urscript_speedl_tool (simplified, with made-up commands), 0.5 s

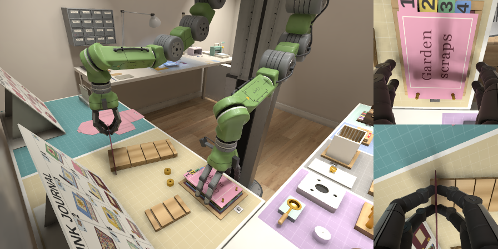R -269 401 648, 0 100 0, 92 0 39, 0, tips 18 -6 146, 18 7 146, -18 7 146, -18 -6 146. L 124 481 470, 0 100 0, 74 0 68, 126, tips 18 73 147, 18 -73 147, -18 -73 147, -18 73 146. Base. Camera 518, 2 49 87, 100 -5 0

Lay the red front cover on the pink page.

right: speedl(in_tool([-0.004, 0.008, -0.048, -0.02, -0.01, 0.03]), a=5)
right: rq_move(255)
right: set_thumb([0.000, 0.000, 0.000])
right: set_index([0.000, 0.000, 0.000])
right: set_middle([0.000, 0.000, 0.000])
right: set_ring([0.000, 0.000, 0.000])
left: speedl(in_tool([0.000, -0.004, -0.119, 0.18, 0.17, 0.35]), a=5)
left: rq_move(0)
left: set_thumb([0.001, -0.001, -0.001])
left: set_index([0.000, 0.002, 0.000])
left: set_middle([0.000, 0.001, 0.000])
left: set_ring([0.000, -0.001, 0.000])
set_base([0.000, 0.000, 0.000])
